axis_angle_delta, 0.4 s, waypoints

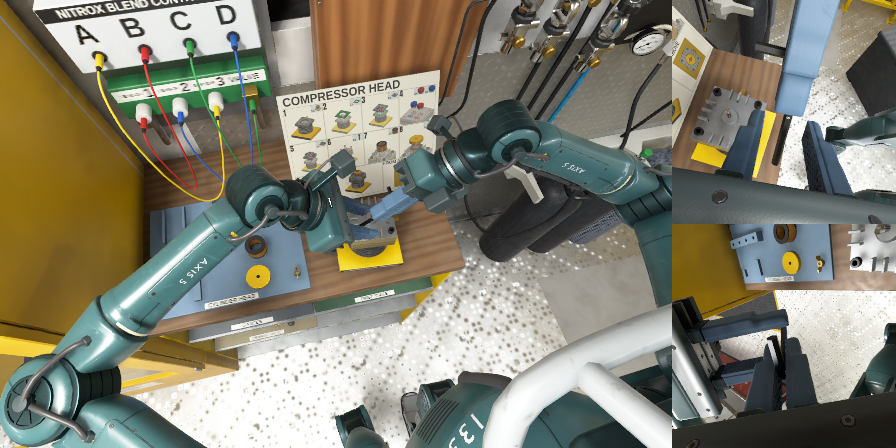R 418 33 305, 1 70 -71, 0 -71 -70, 5. L 417 58 286, -1 -71 -71, -100 2 -1, 34. Base. Camera 190 168 807, 41 -11 -91, -26 -97 0

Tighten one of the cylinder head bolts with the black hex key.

right position: 0.0 0.0 0.0; rotation: 0.12 -0.57 0.81 1.2; gripper: 0.0
left position: 0.1 1.3 1.3
base: 0.0 0.0 0.0
